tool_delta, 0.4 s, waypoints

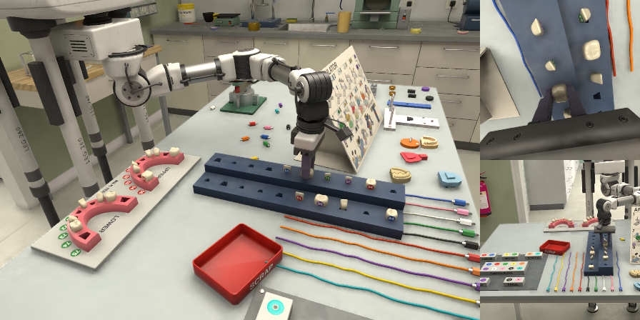R 154 464 702, 0 100 1, -45 1 -89, 26. Base. Camera 531, -3 52 86, 100 5 0

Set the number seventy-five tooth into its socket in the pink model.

R500500484500500500474
